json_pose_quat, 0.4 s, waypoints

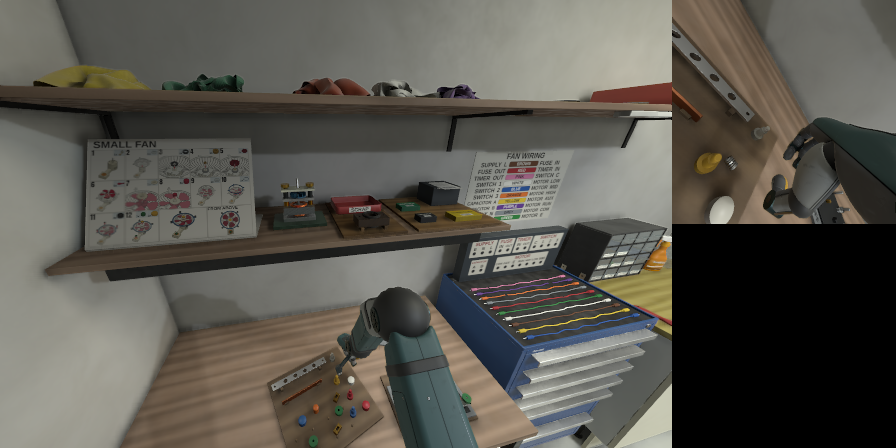R 635 95 60, 8 -18 -98, 92 40 0, 15, tips 17 25 106, 18 66 107, 6 44 74. Base. Camera 33 169 872, 92 -4 -39, -4 -100 0
{"arm": {"position": [0.635, 0.095, 0.060], "rotation": [0.083, 0.545, 0.833, -0.054], "gripper": 0.015, "thumb": [0.017, 0.025, 0.106], "index": [0.018, 0.066, 0.107], "middle": [0.006, 0.044, 0.074]}, "base": [0.000, 0.000, 0.000]}

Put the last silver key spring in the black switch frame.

{"arm": {"position": [0.620, 0.109, 0.066], "rotation": [0.081, 0.537, 0.838, -0.053], "gripper": 0.004, "thumb": [0.017, 0.030, 0.104], "index": [0.018, 0.060, 0.105], "middle": [0.006, 0.044, 0.073]}}
